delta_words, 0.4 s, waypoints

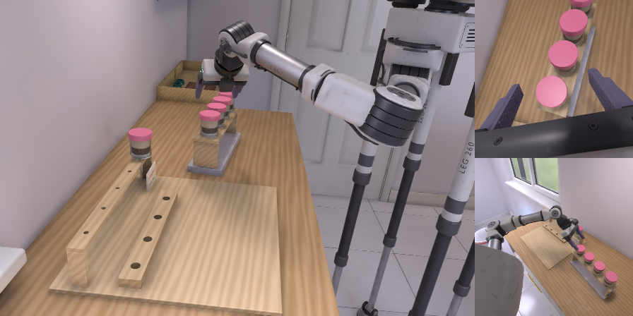R -34 287 1032, -20 73 65, 96 0 28, 91. Base. Camera 515, 3 42 91, 100 -7 0

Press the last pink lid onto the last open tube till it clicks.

R right 78 up 46 near 3 tipnear 24 tipright 7 open 19 B500500500
